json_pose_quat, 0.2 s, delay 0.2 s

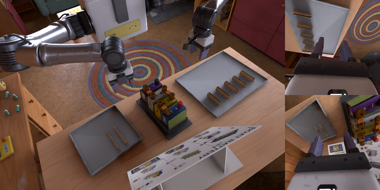R 456 -173 228, 0 0 -100, 17 99 0, 60. L 457 206 208, 0 0 -100, -100 -9 0, 47. Base. Camera 954 -295 799, -57 23 -79, 48 87 -10
{"right": {"position": [0.456, -0.173, 0.228], "rotation": [0.000, 0.084, 0.996, 0.001], "gripper": 0.060}, "left": {"position": [0.457, 0.206, 0.208], "rotation": [0.001, 0.739, -0.674, 0.001], "gripper": 0.047}, "base": [0.000, 0.000, 0.000]}

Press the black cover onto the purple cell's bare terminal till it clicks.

{"done": true}
